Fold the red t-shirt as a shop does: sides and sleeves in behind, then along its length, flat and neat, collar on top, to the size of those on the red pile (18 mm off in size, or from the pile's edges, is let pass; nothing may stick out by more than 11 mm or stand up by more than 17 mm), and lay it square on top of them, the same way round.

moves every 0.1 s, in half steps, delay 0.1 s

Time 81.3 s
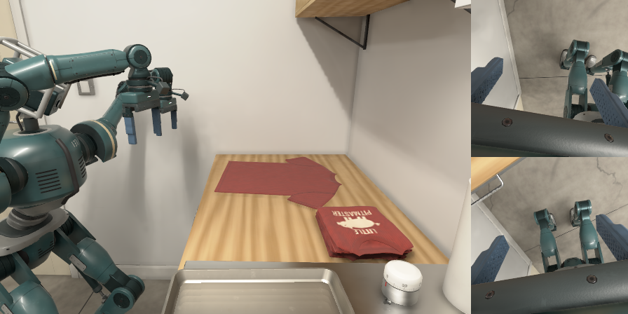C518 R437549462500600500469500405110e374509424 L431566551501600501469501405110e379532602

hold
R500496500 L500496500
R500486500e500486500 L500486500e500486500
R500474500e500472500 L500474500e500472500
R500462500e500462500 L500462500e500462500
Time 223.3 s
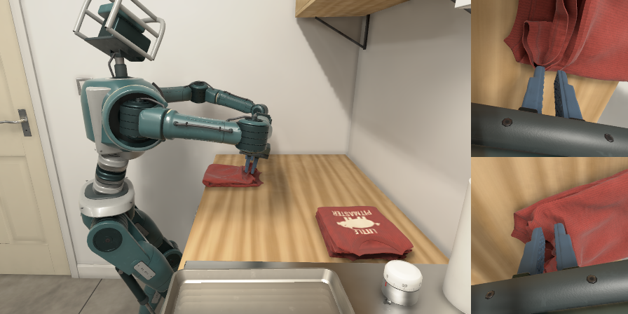C518 R514605534481596518402479506014e511545450 L515604576479598496402479505014e458533603

hold
hold
hold
hold
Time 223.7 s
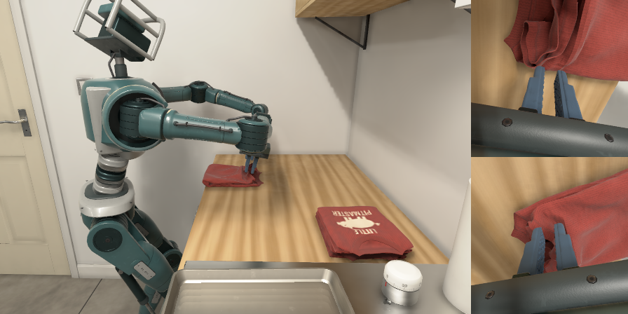C518 R514605534481596518402479506014e511545450 L515604576479598496402479505014e458533603

hold
hold
hold
hold
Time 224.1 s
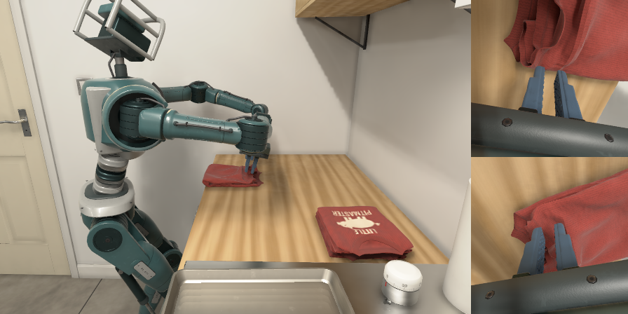C518 R514605534481596518402479506014e511545450 L515604576479598496402479505014e459533603

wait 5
R498500499 L498500499
R492500499501500498500 L492500499501500498500
R485500501500500496500 L485500499500500496500e487486518
R478500500498498493500 L479502499498500493500
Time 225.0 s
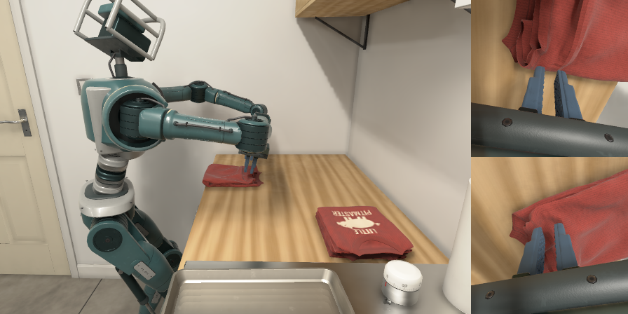C518 R513605534482597519402480506014e511545450 L514604575480598496402480505014e458533604

R473502503499498491500 L474502496499500491500
R470502501500500489500 L470502495500500489500
R466502500500500487500 L468502494500500489500
R463502501500500487500 L464502493498500489500
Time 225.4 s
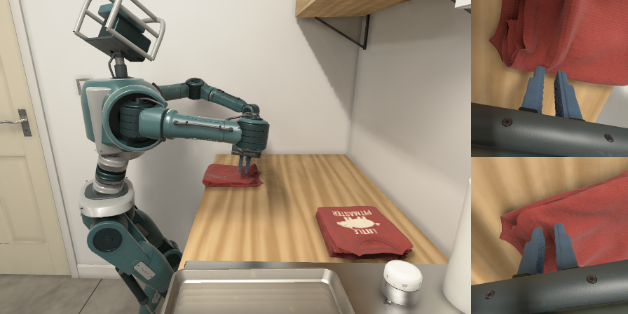C518 R507605535489598518401487505014e511544450 L508605575487599496401487505014e453530610

R465502502500500489500 L464504493498500489500
R468502501499500491500 L470502495500500489500
R470502499499500491500 L472502496500500489500
R477502500499500491500 L476500495499500491500e481488516
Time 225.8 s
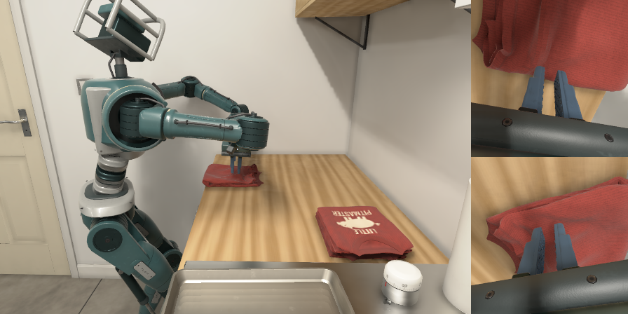C518 R500606535497598517400496505014e512543451 L501605573496600495400496505014e447528618

R482500502500500494500 L482502497500500496500
R489500500 L490502498501500498500
hold
hold
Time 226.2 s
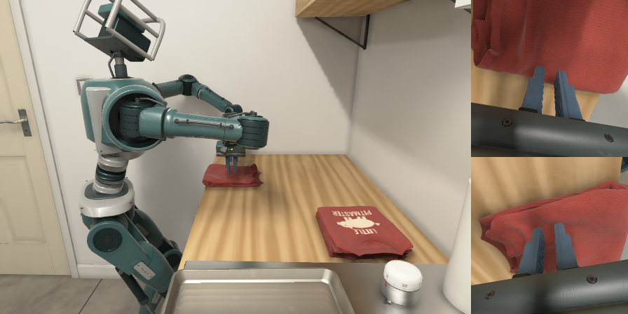C518 R497606535501598518400500505014e512543452 L498605573499600495400499505014e444527620

hold
R497506501 L497504501
R493512502498500499500 L493510502
R490518503 L487518500
R488522504496500499500 L485520499
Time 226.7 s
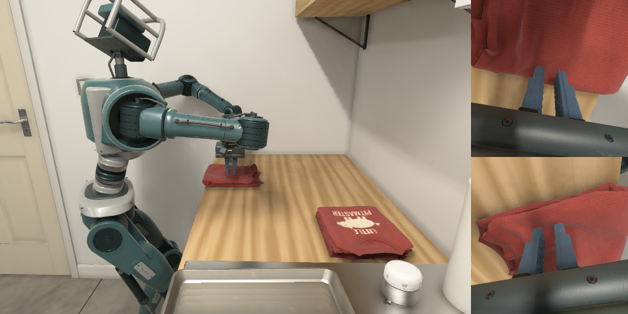C518 R496607536501599517400500505014e512544453 L497607573499600495400499505014e444527621

R486524503496500500500 L485522499
R486522503e500506513 L487522501499500497500
R489520502498500499500e500502513 L487518501
R493514502498500499500 L491512501
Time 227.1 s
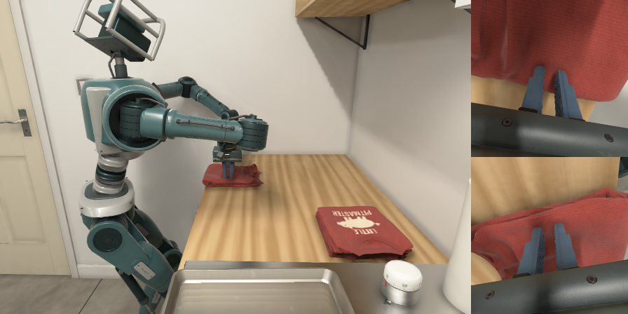C518 R493612536501599515400500505014e511546456 L494611573500600495400500505014e443529622

R495508502 L496508499
hold
R500500500
hold
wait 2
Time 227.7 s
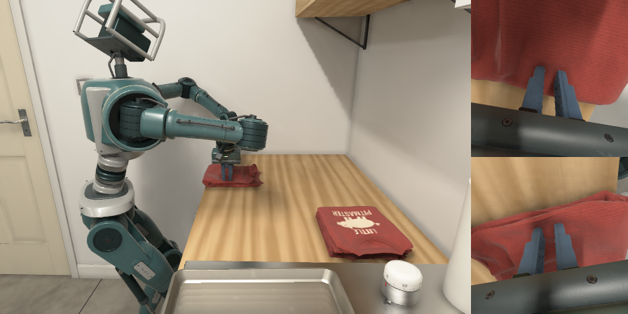C518 R492614537501599514400500505014e511546457 L493613573500600494400500505014e442530622

hold
R500502500
L500502500
R500504500 L500504500
hold
R499504502 L500504500
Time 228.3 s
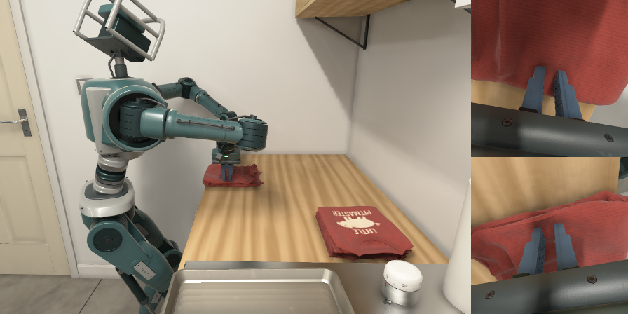C518 R493614537501599514400500505014e511546457 L493613573500600495400500505014e442530622

hold
R500504500 L500504500
hold
R500502500 L498502499
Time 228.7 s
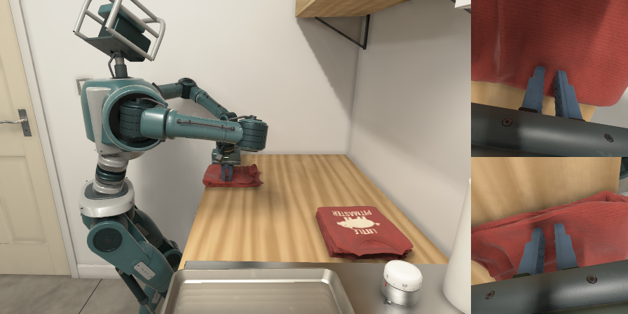C518 R492615537501599514400500505014e511547458 L493614573500600495400500505014e442530622

R500502500 L500502500
L500504500
R500504500
L500502500
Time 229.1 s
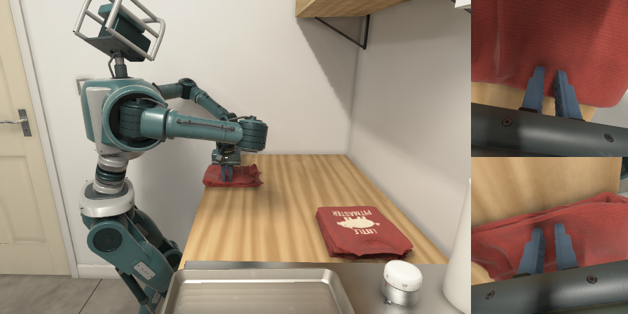C518 R492615537501599514400500505014e511547458 L493614573500600495400500505014e442531622

L500502500
hold
hold
hold
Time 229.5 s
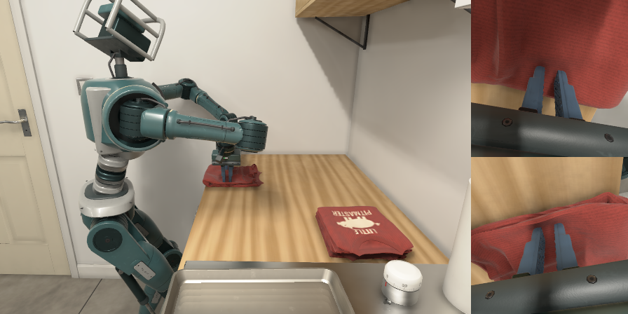C518 R492616537501599514400500505014e511547458 L493615573500600495400500505014e442531622

R500502500
L500502500
R500504500 L500504500
R501504503 L500504500
L500504500
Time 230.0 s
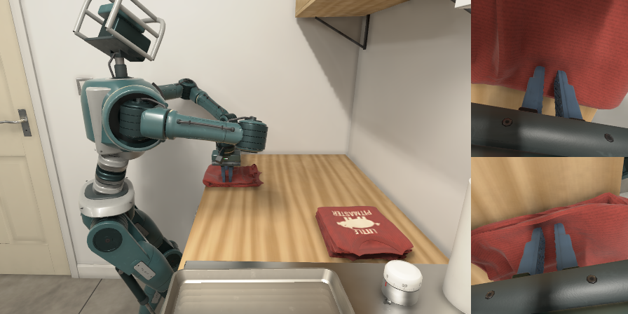C518 R492616537501599514400500505014e511547458 L493615573500600495400500505014e442531622

R500504500 L500504500
L500504500
R500504500 L500504500
L500504500
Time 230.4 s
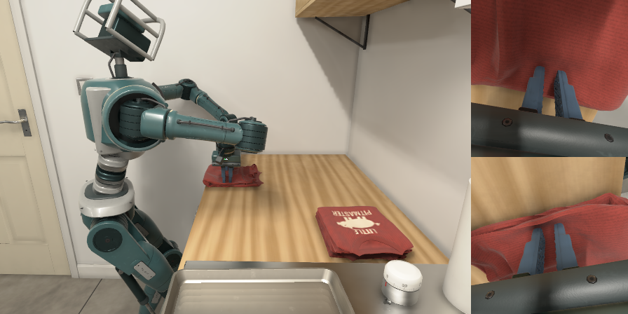C518 R492617537501599514400500505014e511548458 L493616573500600495400500505014e442532622

hold
R500502500
L500504500
hold
hold
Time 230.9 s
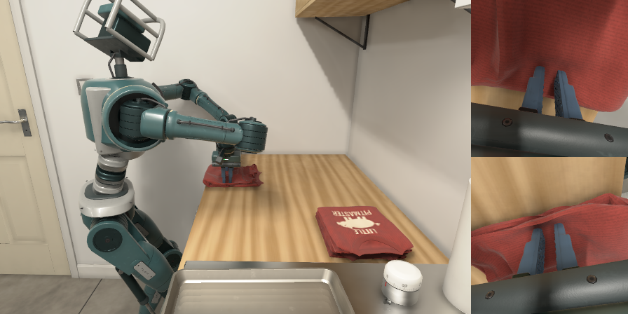C518 R492617537501599514400500505014e511548458 L493616573500600495400500505014e443532622

hold
R499502502 L498502499
R497502501
R496502500 L496502500
R491502501 L491502501
R489502500 L487502501
R489502500 L487502501
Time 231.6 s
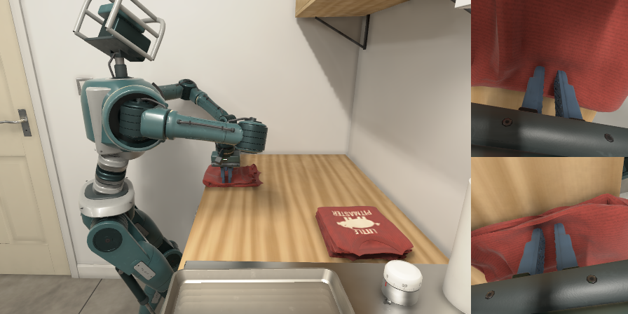C518 R492617537501599514400500505014e511548458 L492616573500600495400501505014e442532622

R489502500 L487504501
R487502501 L487502501
R489502502 L487502501
R491502501 L489502500
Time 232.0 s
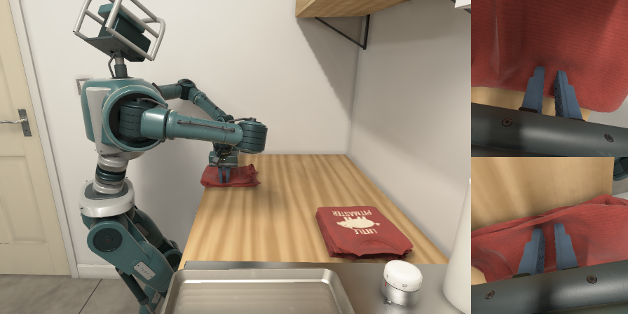C518 R489617537501599514400500505014e511548459 L490616573500600494400501505014e441532624

R494502500 L493502502
R494502500 L496502500
L496504500
hold
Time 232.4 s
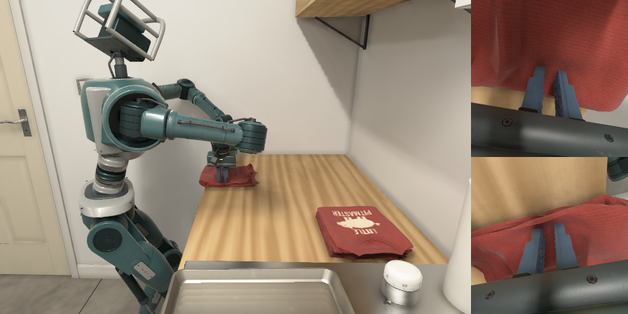C518 R488617537501599514400501505014e511549460 L488616573500600494400501505014e440532624

hold
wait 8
R500494500 L499494502
R500484500 L499484502
R500474500 L499474502
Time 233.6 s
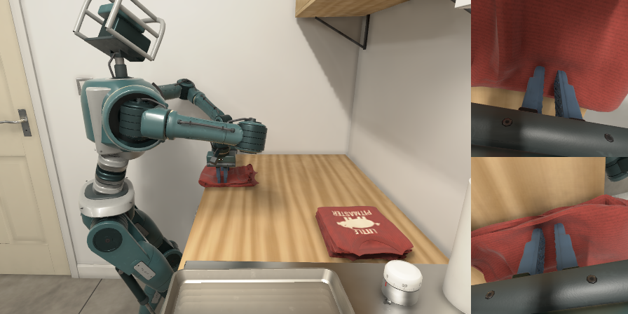C518 R487617537501599514400500505014e511549460 L488616573500600495400501505014e440531624

R502468501 L500466500
R500466500 L500464500
R500466500 L500466500
R500470500 L500470500
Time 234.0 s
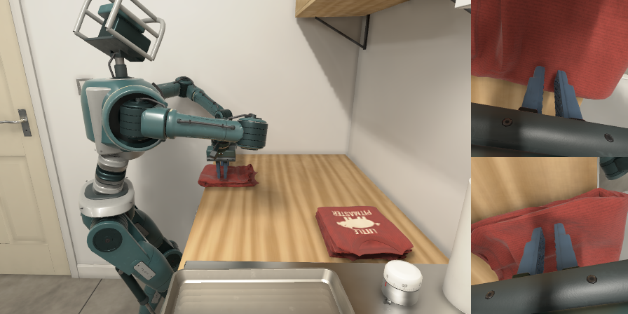C518 R487611537501599514400500505014e511545459 L488610573500600495400500505014e438529625

R500478500 L500478500
R500488500 L500488500
L500496500
hold
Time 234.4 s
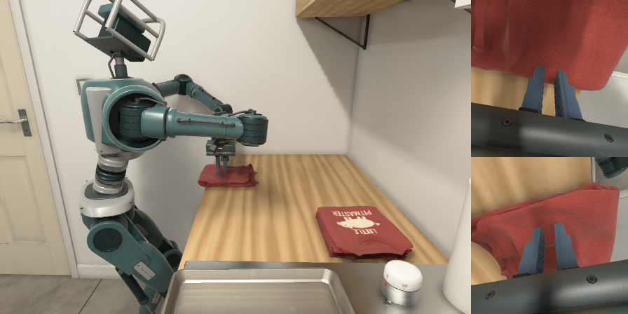C518 R487606537501599514400500505014e512543459 L488605573500600495400501506014e437526626

hold
B498501500
B491503500
B480506499
B469510499
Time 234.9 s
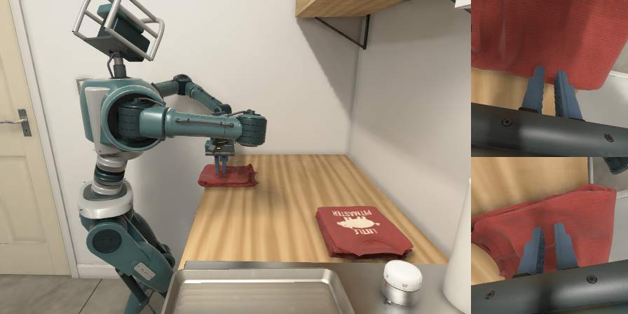C518 R485606537501599514400500505014e510543459 L486605573500600494400500506014e436526626

B459513499
B451515499
B444517499
R498498499 B440519498
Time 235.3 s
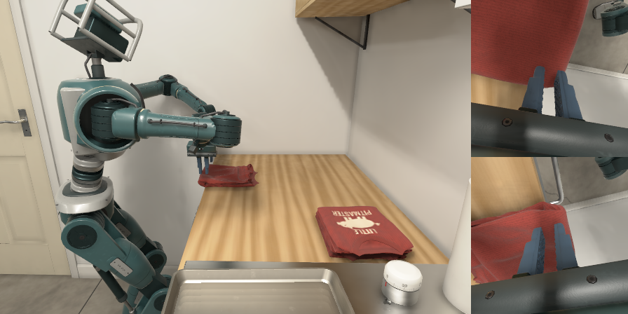C518 R466606536501599514400500505014e493543457 L467605571500600494400500506014e419526624

B437520498
B436520498
B436520499
B437520499
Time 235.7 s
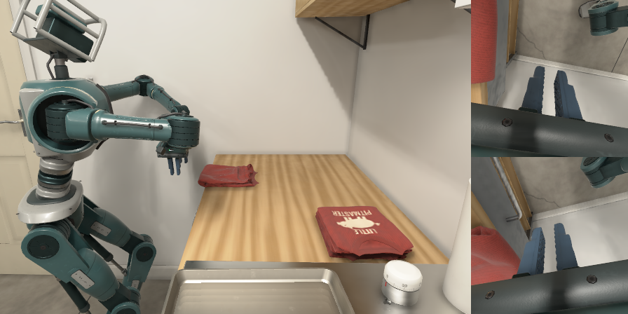C518 R438606533501599514400500506014e465543455 L439605569500600494400500506014e392526622

B441519499
B447517498
B454514498
B463511499
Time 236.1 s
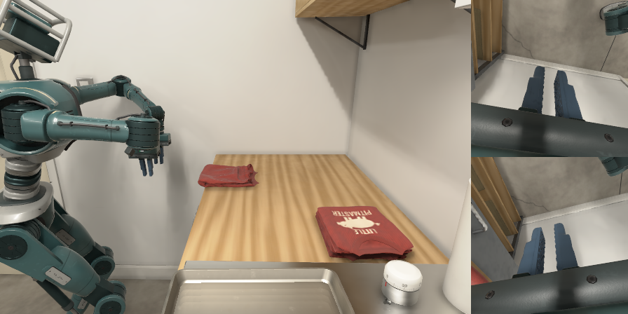C518 R412606531501599514400500506014e439543453 L413605567500600494400501507014e366526620

B472509500
B483506500
B493502500
hold
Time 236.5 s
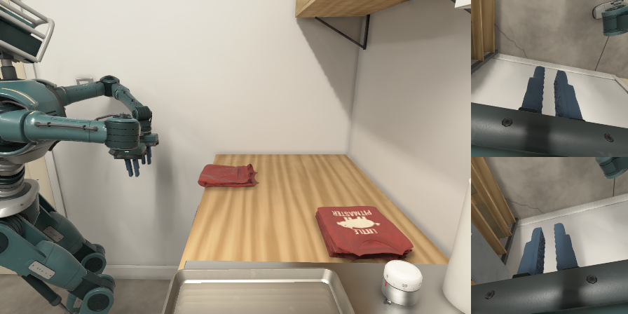C518 R401606530501599514400500507014e425543451 L402605566500600494400501507014e353526619

hold
hold
hold
hold
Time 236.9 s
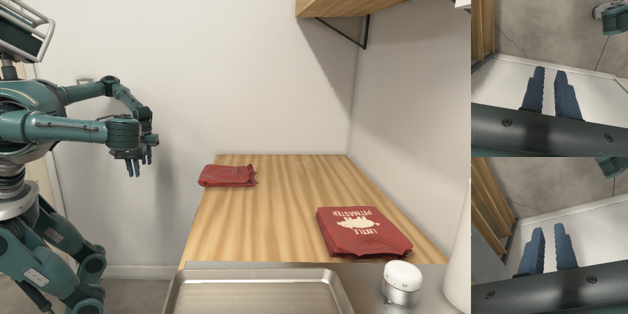C518 R402606530501599514400500506014e425543451 L403605566500600494400500507014e353526619

hold
R500504500 L500504500
R500516500e500516500 L500516500e500516500
R500532500e500534500 L500532500e500534500
R500546500e500546500 L500546500e500546500
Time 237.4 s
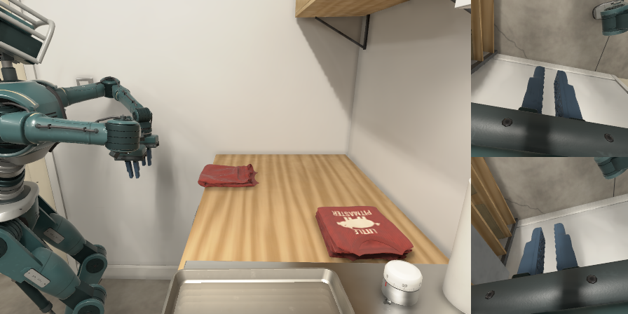C518 R402608530501599514400500507014e425544451 L403607566500600495400500507014e353528619

R500554500e500550500 L500554500e500550500
R500552500e500548500 L500552500e500548500
R500548500e500548500 L500548500e500546500
R500546500e500546500 L500546500e500546500
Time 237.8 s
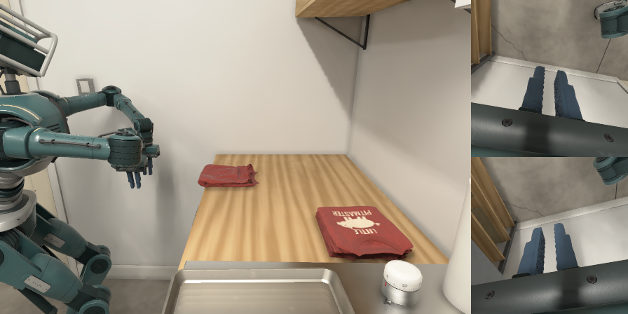C518 R402619530501599514400500506014e425554451 L403618566500600494400500507014e353538619

R500536500e500540500 L500536500e500540500
R500520500e500526500 L500520500e497528501
hold
hold
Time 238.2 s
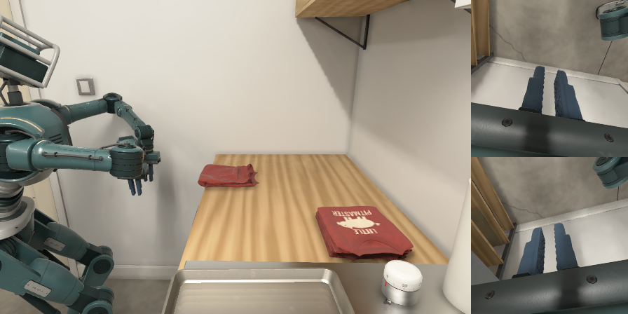C518 R402626530501599514400500506014e425563451 L403625566500600494400500507014e353546619

hold
hold
hold
L502502501
L510504502500498496500
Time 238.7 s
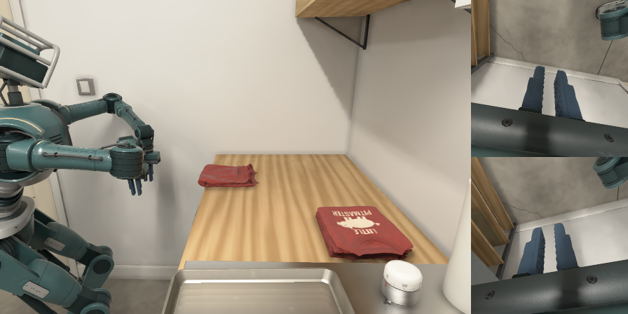C518 R402626530501599514400500507014e425563451 L403625566500600495400500507014e353546619

L526506504498496489500
L544506508496492482500e497498501
L562508513494490476500e500500500
L577506516492488469500e497504503
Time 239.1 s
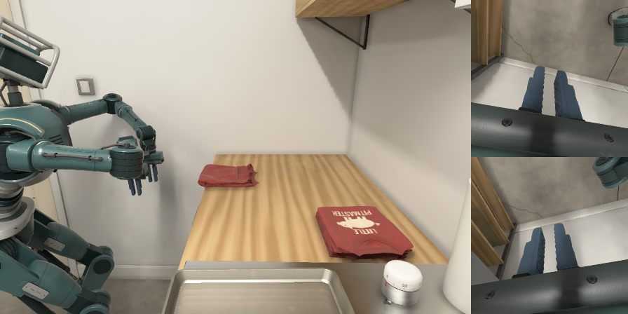C518 R402626530501599514400500506014e425563451 L409626567510599493401510503014e353547619

L590504521491486462500e497504503
R500502500 L598500528489488455500e494504504
L603490532489490451500e491506507
L604482537487494448500e491508507
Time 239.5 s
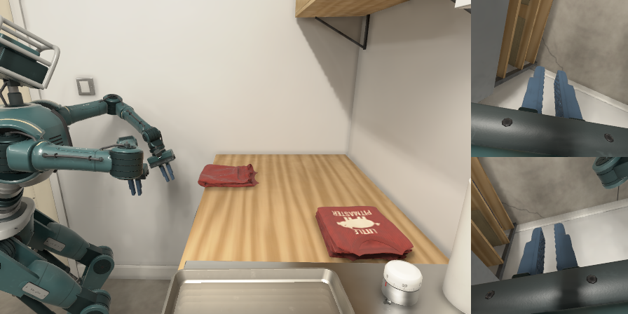C518 R402626530501599514400500507014e425563451 L429626572538592487408538492014e353548619

L599474537487498448500e497508503
L591468536487504448500e497508503
L578462531489510449500e494506504
L560462527490514453500e493512506
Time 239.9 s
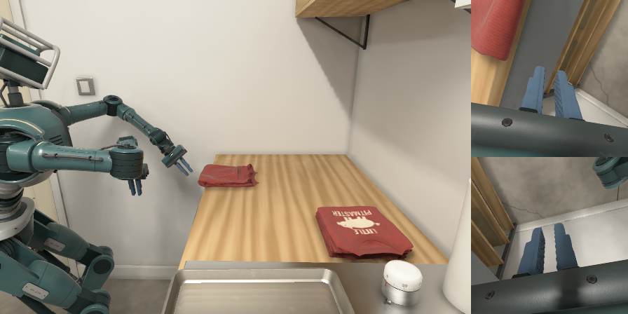C518 R402626530501599514400500507014e425563451 L449620579569570480427567487014e352549620

L543464523490520458500e493512506
L526468516493524463500
L511476511492528469500
L500482506494530476500e497510503
